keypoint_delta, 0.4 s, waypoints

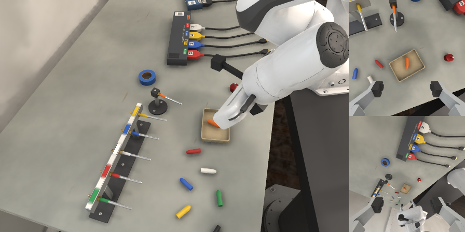R 20 299 747, -4 100 -8, 95 6 30, 80. L 109 508 416, -42 85 32, 60 0 80, 80. Camera 646, -4 80 60, 100 6 0

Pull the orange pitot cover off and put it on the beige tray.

done
